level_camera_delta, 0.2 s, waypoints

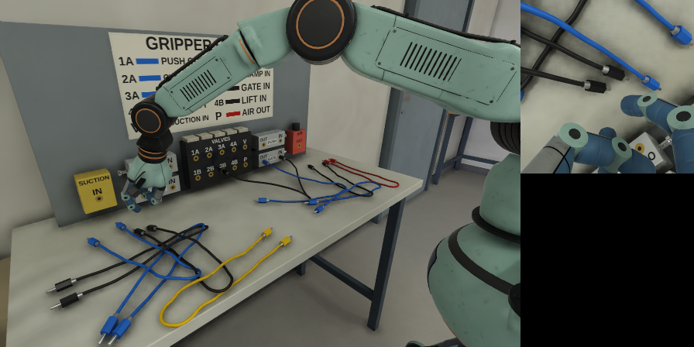R -285 330 604, -29 94 18, -80 -34 50, 33, tips 0 28 102, 20 12 146, -20 12 146. Base. Camera 413, 0 37 93, 100 1 0

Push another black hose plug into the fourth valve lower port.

R503521503495500494501i500500500m501500500 B500500500
